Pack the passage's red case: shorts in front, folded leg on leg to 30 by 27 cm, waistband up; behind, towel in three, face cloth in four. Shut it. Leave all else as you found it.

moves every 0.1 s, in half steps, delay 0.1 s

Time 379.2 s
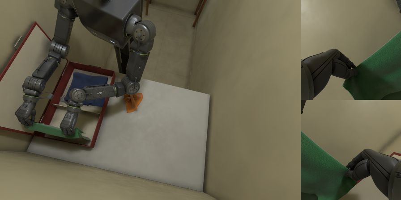C569 R370704287488583445482444419003t511528605i519544606m503544608r489539602l476540592e381701402 L416704277488583445517556581001t515470605i518455606m503457606r489462602l477460592e492705350

R505496503496518503500e517506495 L506496509496518503500e539494480
R505496503496520503500 L506496509496520503500
R505496503496522503500e525506491 L506496509496522503500
R505496503496520501500 L505498507498520500500
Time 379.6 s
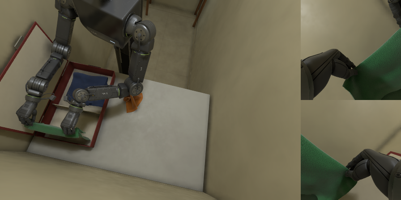C569 R370704287483582445476443422003t511528605i519544606m503544608r489539602l476540592e384703401 L416704278483582445524558578001t515470605i518455606m503457606r489462602l477460592e497704348

R503496504496518501500e515502493 L505498507498518500500
R501498504498512500500
R500498502
hold
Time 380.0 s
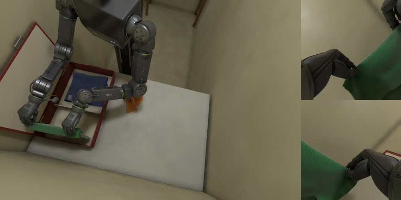C569 R370703287477581446468441426003t510528605i519543606m503544608r489539602l476540592e387704401 L417703279477581446532559575001t516470605i518454606m503458606r489462602l477460592e502704347

R500498502 L501498504
hold
hold
hold
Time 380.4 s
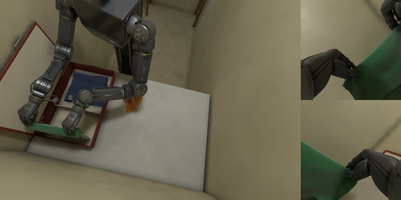C569 R370704287476581446467441426003t510528605i519543606m503544608r489539602l476540592e387703400 L417704279476581446532559574001t516470605i518454606m503458606r489462602l477460592e503704347

hold
R500498500 L500498500 B499502498
R500498498500498500500 B499504496
R501498496 L502498500500498500500 B498506494
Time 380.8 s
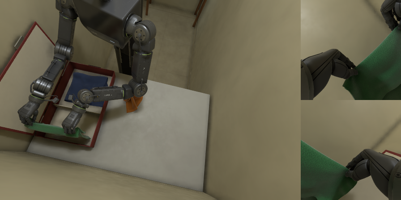C569 R370704287476581446467441426003t510528605i519543606m503544608r489539602l476540592e387703401 L417704279476581446533559574001t516470605i518454606m503458606r489462602l477460592e503704347

R502498491500496500500 L504498497500496500500 B497508492
R500498490500494500500 L501498496500494500500 B497511490
R500496488 L501498496498494500500 B496512488
R499496484500494502500 L501498494498494500500 B496513487
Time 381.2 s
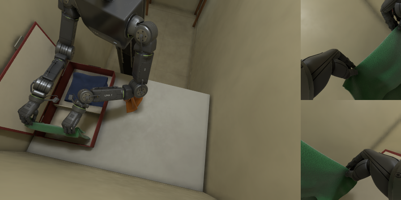C569 R370704287476581446467441426003t510528605i519543606m503544608r489539602l476540592e389703401 L417703279476581447533559574001t516470605i518454606m503458606r489462602l477460592e503704345

R499498484500494500500 L501498496500494500500 B496514487
R497498484500492500500 L499496496500492500500 B496515486
R499498482500492500500 L499498494500492500500 B495515485
R497498482500492500500 L499498496500492500500 B495515485
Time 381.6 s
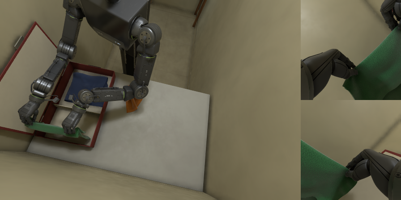C569 R370704287476581447467441426003t510528605i519543606m503544608r489539602l476540592e393701401 L417703279476581446533559574001t516470605i518454606m503458606r489462602l477460592e504704343

R497498484498492500500 L499498496500492500500 B495514486
R497498484498492500500 L499498496 B496513488
R497498486500494500500 L499498496500494500500 B496512489
R498498488500494500500 L499500496500494500500 B497510490
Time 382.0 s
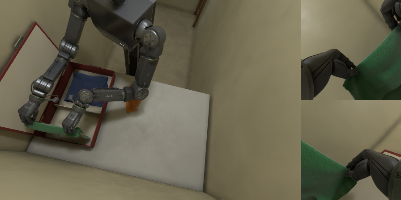C569 R370703288476581446467441426003t510528605i519543606m503544608r489539602l476540592e396699402 L417703279476581446533559574001t516470605i518454606m503458606r489462602l477460592e505704341

R498498490 B497508491
R499498494 L500498500 B498506494
R499498496500498500500 L500498502500498500500 B499504496
R500498500
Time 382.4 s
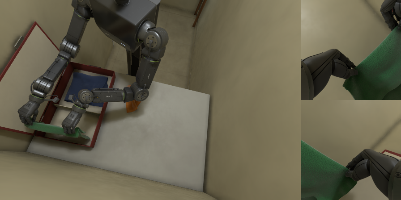C569 R370703287476581446467441426003t510528605i519543606m503544608r489539602l476540592e398697402 L417704279476581446533559574001t516470605i518454606m503458606r489462602l477460592e505704340

hold
hold
hold
hold
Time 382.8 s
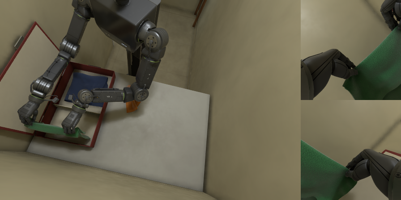C569 R370704287476581446467441426003t510528605i519543606m503544608r489539602l476540592e398697402 L416704279476581446533559574001t516470605i518454606m503458606r489462602l477460592e505704340

L502498502
hold
hold
hold
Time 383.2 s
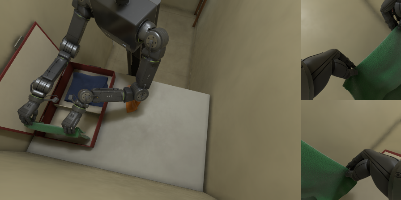C569 R370703287476581446467441426003t510528605i519543606m503544608r489539602l476540592e398697402 L416704279476581446533559574001t516470605i518454606m503458606r489462602l477460592e505704340

hold
hold
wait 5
R502504498 L504506497
R503512495 L503512495e506494489
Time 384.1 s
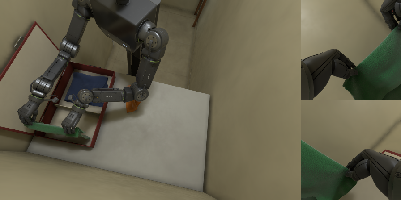C569 R370704287476581446467441426003t510528605i519543606m503544608r489539602l476540592e398697402 L416704279476581446533559574001t516470605i518454606m503458606r489462602l477460592e505704340

R504518497 L504518497e509492484
R505520505 L505518503e512492486
R507520517502500500500 L507520515502500500500e511500496
R508520529 L507520527e509506506
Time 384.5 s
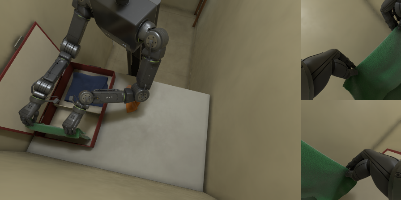C569 R370706287476581446467441426003t510528605i519543606m503544608r489539602l476540592e399697401 L417706278476581446533559574001t516470605i518454606m503458606r489462602l477460592e507703338

R509520535 L509520535504500499500
R507522537502500498500e492514532 L509522537
R507526537504500497500e492512532 L507524537
R509528535e494512532 L509528535502500498500
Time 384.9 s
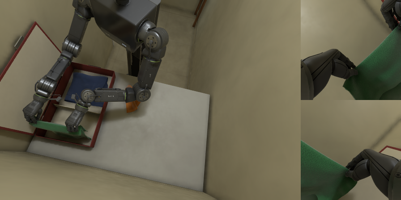C569 R371710291476582447467442425003t510528605i519543606m503544608r489539602l476540592e399700406 L418710283476582448533558575001t516470605i518455606m503458606r489462602l477460592e509704340

R509530535 L509530535504500497500
R509530535502500500500 L509532535
R509532537504500499500 L509532537
R509532537 L507532537502500500500
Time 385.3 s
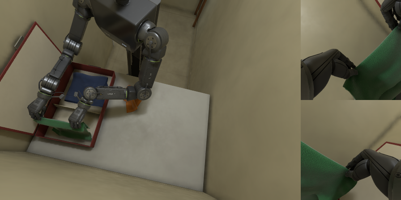C569 R372715297477582448467443425003t510528605i519543606m503544608r489539602l476540592e399702411 L419715288477583449534556576001t516470605i518455606m503458606r489462602l477460592e510707344

R509532537 L509532537504500499500
R509532537504500499500 L509532537
R509532537 L509532537
R509532537 L509532537502500500500
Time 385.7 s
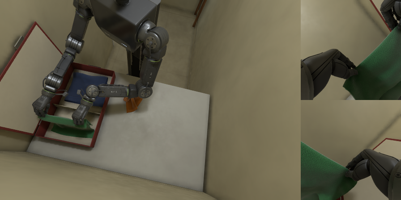C569 R373720303478583450466445424003t510528605i519543606m503544608r489539602l476540592e400705417 L420720294478584450534555576001t516470605i518455606m503458606r489462602l477460592e512709348

R509532537 L507532537
R509530535 L509530537
R507528535502500498500 L509530535502500498500e509508515
R506528533 L508528533
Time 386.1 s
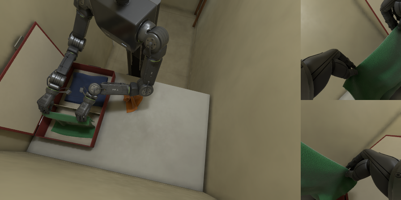C569 R375725308478584450466446423003t510528605i519543606m503544608r489539602l476540592e402707423 L421726300478584451534554577001t516470605i518455606m503458606r489462602l477460592e514711352

R506526531 L508526531
R508526529 L508524529502500500500
R507522527 L507522527
R507520525 L507522527
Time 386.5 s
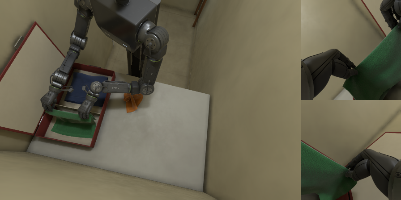C569 R375730313479584451466446423003t510528605i519543606m503544608r489539602l476540592e403709428 L422730305479584451534554577001t516470605i518455606m503458606r489462602l477460592e516712354

R506518523502500500500 L507520525
R506516521 L504516522
R505510515 L503510514
hold
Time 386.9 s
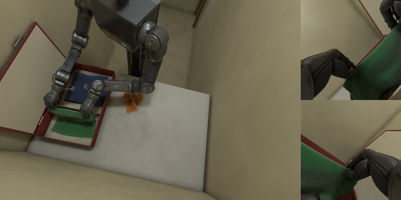C569 R376733317479585451466447423003t510528605i519543606m503544608r489539602l476540592e404710431 L423733309478585451534553577001t516470605i518455606m503458606r489462602l477460592e517713357

L503502504
hold
hold
hold
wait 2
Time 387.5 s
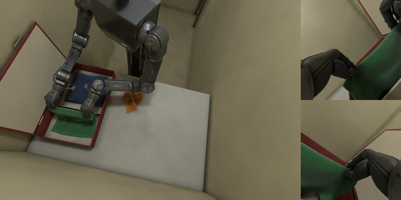C569 R377734318479585452466447422003t510528605i519543606m503544608r489539602l476540592e404710432 L423734310478585451534553577001t516470605i518455606m503458606r489462602l477460592e517713357

L502496502
Re492510500 Le499510494
Re487520498 Le499522492
R502496502e484530499 Le496534491
Re484536499 Le494540491
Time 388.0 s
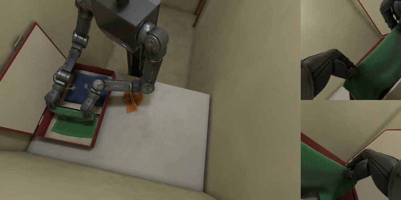C569 R377734318479585452466447422003t510528605i519543606m503544608r489539602l476540592e404711432 L423734310478585452534553577001t516470605i518455606m503458606r489462602l477460592e517715357

Re483538497 Le492544491
R502498500e483540495 Le492544491
Re483538495 L502498500e490542492
Re485532495 Le491538494
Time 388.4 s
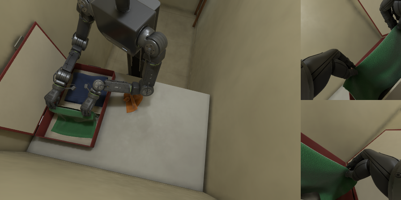C569 R377734318479585452465447422003t510528605i519543606m503544608r489539602l476540592e401718432 L423734310479585452534553577001t516470605i518455606m503458606r489462602l477460592e516721356

R502500502e489526496 Le493530495
R502500502e493518497 L502500502
Re496508499
hold
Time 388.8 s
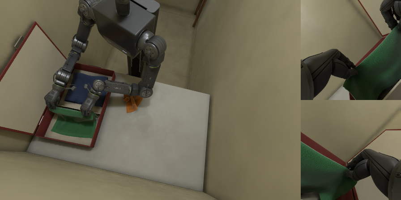C569 R377734318479585452465447422003t510528605i519543606m503544608r489539602l476540592e399722432 L423734310478585452534553577001t516470605i518455606m503458606r489462602l477460592e515727355

hold
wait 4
R502504498 L502506498502500500500
R500512492502500500500 L501512494504500499500
R500518488504500499500 L500520490506500499500
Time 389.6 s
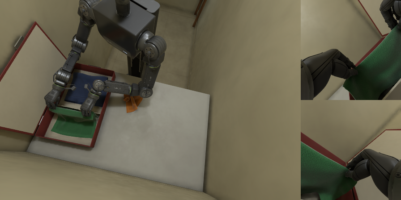C569 R376735318479585452466447422003t510528605i519543606m503544608r489539602l476540592e399723432 L423735310479585452534553578001t516470605i518455606m503458606r489462602l477460592e515727355

R499522484506500499500 L500522488506500497500
R499524482506500499500 L499524484506500497500
R498524480507500497500 L499526482506500497500
R498526478507500497500 L498526478507500497500
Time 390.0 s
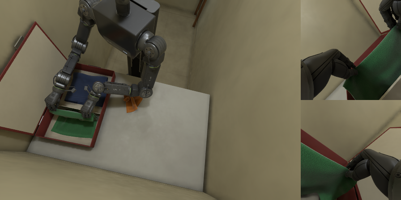C569 R376738315479586454465449421003t510528605i519543606m503544608r489539602l476540592e399722429 L423738308480587454535550579001t516470605i518455606m503458606r489462602l477460592e515727354

R497526474507500497500 L499528476507500497500
R499526472509500496500 L499526472509500496500
R498526468509500496500 L498526468509500496500
R496526466509500496500 L497526464509500496500
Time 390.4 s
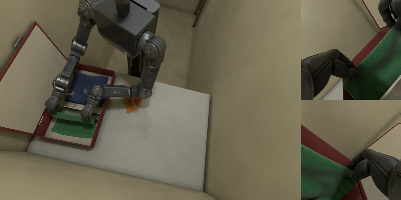C569 R375743311481589458464454419003t510528605i518543606m503544608r489539602l476540592e399721424 L422743304482589458536546581001t516470605i518455606m503458606r489462602l477460592e514726353

R495526464509500496500 L495528464509500496500
R495528464509500496500 L495528464511500496500
R496530466511500496500 L496530466511500496500
R496530466511500496500 L496530466511500496500
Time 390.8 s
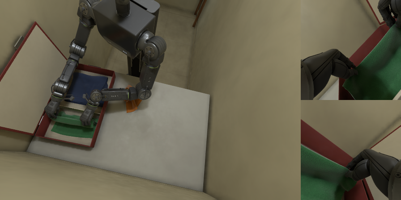C569 R375747306483591462463459417003t510527605i518543606m503544608r489539602l476540592e399720417 L421748298484591463537541584001t516470605i518455606m503458606r489462602l477460592e512725350

R496530466513500495500 L496530466511500496500
R496530468513500495500 L496532468513500495500e481486475
R496530470513500495500 L496530468513500495500
R497530472511500494500 L497530472511500496500
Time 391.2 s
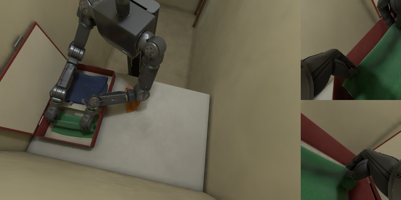C569 R374753300486594469462466414003t510527605i518542606m503544607r489539602l476540592e399716409 L420753293486594469538534586001t516470605i518455606m503458605r489462602l477460592e509723348

R495530474511500496500 L497530474511500496500
R496530476509500496500 L498530478509500496500
R496528480509500496500 L498528480509500496500
R497528484507500497500 L499528484507500497500
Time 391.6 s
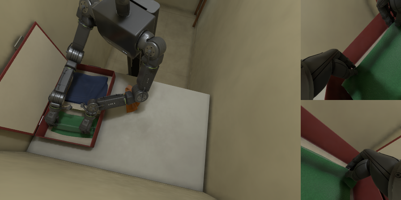C569 R373758296489596475462472412003t510527605i518542606m503543607r489539602l476540592e400713401 L420758288489596475539527588001t516470605i518455606m503458605r489462602l477460592e506722345

R497524486507502497500 L499526486507500497500
R498524488507502497500 L498524488507500497500
R500520492 L498520490
R501514496504500499500 L499514494
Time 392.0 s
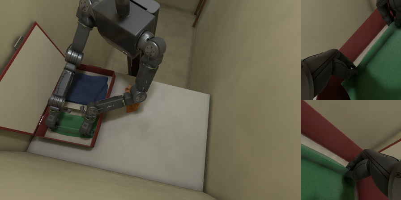C569 R372763293491597479460477411003t510527605i518542605m503543607r489539602l476540592e401709395 L419763285491597479540523589001t516470605i518455606m503458605r489462602l477460592e504720343

L500508498502500500500
R500502502
hold
hold
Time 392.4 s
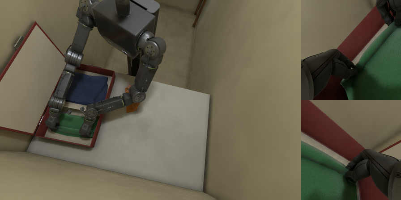C569 R372765292491598481460479411003t510527605i518542605m503543607r489538602l476540592e402707392 L419765285491598481540521589001t516470605i518455606m503458605r489462602l477460592e502720343

hold
hold
R500500502t507535482i497481490m501488493r500502500l499502500 L502500500t502465481i498521490m501509495r500497501l499498501
R500500500t504517493i499499499m500503498r499510501l498511501 Lt499483492i499502498m500496499r499490501l498490502
R500500498502500500500t503495499i500516501m500515499r499524502l498521501 L500500498502500500500t497508499i500486500m500482500r500479501l499478501
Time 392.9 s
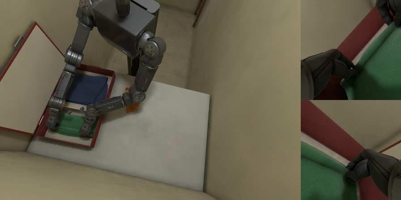C569 R372765292491598481460479411003t510527605i518542606m504543607r489539602l476541592e402707392 L419765285491598481540521589001t516470605i518455606m503458605r489460602l476459592e502720343

Rt502486500i499519500m500523500r499521500l501524500 L499498496t496518500i500485499m500477501r500478501l501477499
R501498496502500498500t502482500i499520498m500518498r501514499l502517499 L497498496502500498500t496521500i500482498m500482499r501486500
R501496496502500498500r501508499l502507499 L499496496502500498500t498514500i500489499m500490499r501492499l502492499
R499496496t500495500i500505499m500502499l501503499 L499498496t500504500i500495500m500497500r501495499l501496499
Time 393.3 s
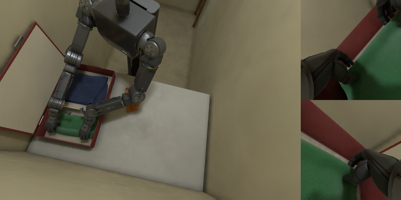C569 R372765291492598482460480410037t513515604i517563605m503565605r489562603l476565592e402706391 L419765284492598482540520590037t512486605i518436605m503435605r489438603l476435592e502719343

R499496496504500499500t500500501 L499498496504500499500m500500501r500496499
R499496496i500499501 L497498494i500501500m500501500
R499496496504500499500t500501500 L497496494
R501496496 L497498494502500500500
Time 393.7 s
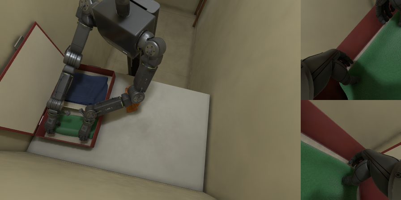C569 R371765290493598483460482410040t513513605i517566605m503566605r489565603l477567592e403704388 L418765283493598484540518590040t513487605i518434605m503434605r489434602l477432591e501718342

R502496498502500500500 L497498496
R502496498502500500500 L499498496502500498500
R500496498 L499498496502500498500
R500496498502500500500 L500498498
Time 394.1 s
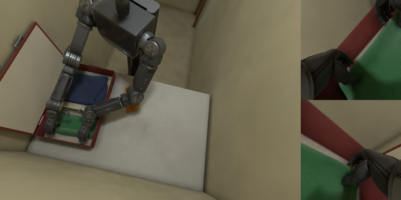C569 R371765289493599484460483410040t513513604i517566606m503566605r489566603l477567592e403702386 L418765282493599484540517590040t513487605i518435605m503434605r489434602l477432591e499718341

R500498500 L500498498502500500500
R502498500502500498500
R502496502
hold
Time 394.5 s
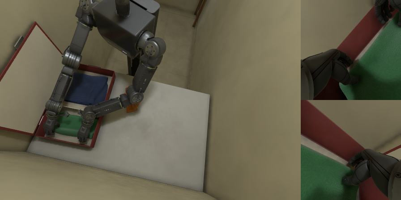C569 R371765288494599485460484410040t513513604i517566606m503566605r489566603l477567592e404699384 L417765281494599485540516590040t513487605i518435605m503434605r489434602l477432591e499717341

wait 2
L500498502
hold
R503496507
hold
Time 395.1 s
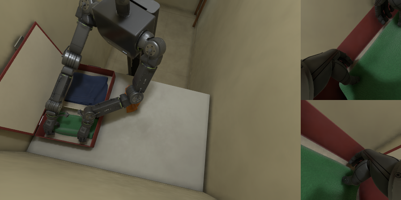C569 R371765289494599486460485410040t513513604i517566606m503566605r489566603l477567592e404699383 L417765281494599486540516590040t513487605i518435605m503434605r489434602l477432591e499717341

hold
hold
hold
R503478504 L502480502
R503460504 L502462502
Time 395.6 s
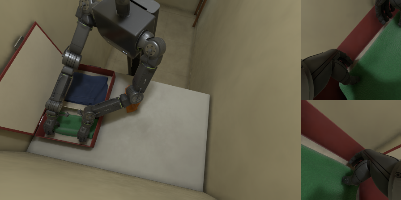C569 R371765289494599486460485410040t513513604i517566606m503566605r489566603l477567592e403700384 L417765281494599486540516590040t513487605i518435605m503434605r489434602l477432591e499717341

R503440506498500502500 L502442502498500500500
R503428507494500503500 L501428504496500501500
R506418511493500503500 L503420507493500503500e514496487
R507416515489500504500 L507416513491500504500
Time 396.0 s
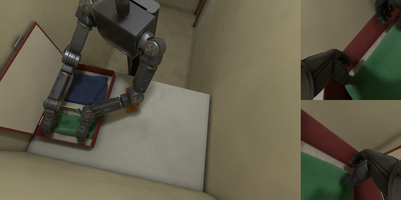C569 R371757289493599485460483410040t513513604i517566606m503566605r489566603l477567592e401703389 L417758281494599485540517590040t513487605i518435605m503434605r489434602l477432591e500717340

R508414521489500506500 L510416519489500506500
R510418522487500507500 L510418522489500506500
R513428524489498504500e478514537 L512428522489500504500
R512438522491498504500e481510530 L512440522491500504500
